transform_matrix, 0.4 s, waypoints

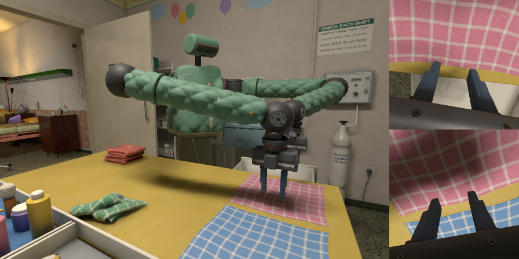R 857 28 879, -1 1 -100, 74 68 0, 40. L 710 190 879, 0 -1 -100, -74 -68 0, 40. Base. Camera 1330 -298 1143, -97 20 -16, 21 98 -2
right matrix: -0.677 0.736 -0.013 0.857 0.736 0.677 0.008 0.028 0.014 -0.004 -1.000 0.879; gripper: 0.040
left matrix: 0.676 -0.737 0.003 0.710 -0.737 -0.676 -0.009 0.190 0.009 0.004 -1.000 0.879; gripper: 0.040
base: 0.000 0.000 0.000

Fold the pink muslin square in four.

right matrix: -0.730 0.683 -0.003 0.871 0.683 0.730 0.002 0.028 0.003 -0.001 -1.000 0.868
left matrix: 0.728 -0.685 0.001 0.711 -0.685 -0.728 0.002 0.177 0.000 -0.002 -1.000 0.867
base: 0.000 0.000 -0.001
